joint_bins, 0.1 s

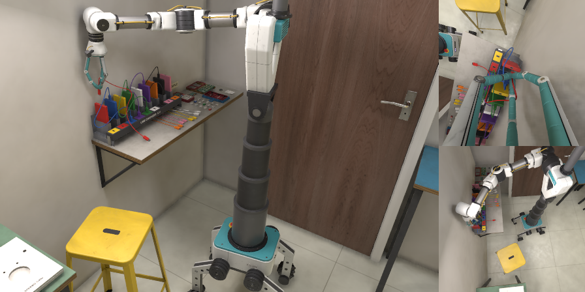R joints 81 0 -79 55 74 -91 72, 718 57 1088, 7 2 -100, 95 -32 6, 0, tips 0 -5 201, 4 3 200, -8 6 201. Torso joints 521. Base. Camera -278 1326 1737, 27 -81 -52, -94 -34 4

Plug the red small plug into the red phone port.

128 128 128 128 128 128 128 1 128 128 128 128 128 128 128 128 128 128 128 128 128
